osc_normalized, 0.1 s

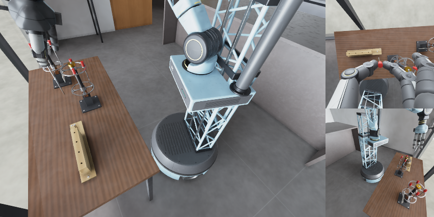R 682 70 1139, 29 4 -96, 19 -98 1, 8, tips 0 -16 175, 30 95 176, 0 16 178, -30 95 176. Base. Camera 396 605 1422, -18 -64 -75, -98 21 5

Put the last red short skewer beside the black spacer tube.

[0.022, -0.129, 0.058, -0.016, -0.010, -0.046, 1.00, 0.000, 0.000, 0.000, 0.000, 0.000, 0.000, 0.000, 0.000, 0.000, 0.000, 0.000, 0.000, 0.000, 0.000, 0.000]
